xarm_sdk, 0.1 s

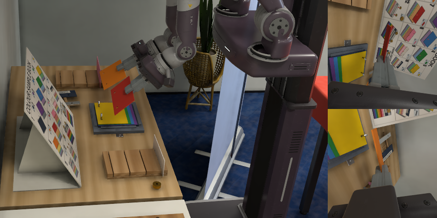R 477 -116 145, 84 1 -55, 55 -2 84, 1. L 487 145 193, 72 -8 -69, 69 2 72, 1. Base. Camera 770 1662 996, -22 -84 -49, -97 21 9
right.set_servo_cartesian([476.8, -115.7, 145.0, 123.1, -1.1, 90.0])
right.set_gripper_position(8)
left.set_servo_cartesian([487.3, 144.6, 192.8, 133.7, 3.9, 87.5])
left.set_gripper_position(8)
base.move(0.0, 0.0, 0.0)

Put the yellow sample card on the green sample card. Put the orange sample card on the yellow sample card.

right.set_servo_cartesian([484.0, -68.3, 117.5, 114.9, -0.6, 90.1])
right.set_gripper_position(2)
left.set_servo_cartesian([487.6, 145.3, 192.5, 133.7, 4.0, 87.4])
left.set_gripper_position(0)
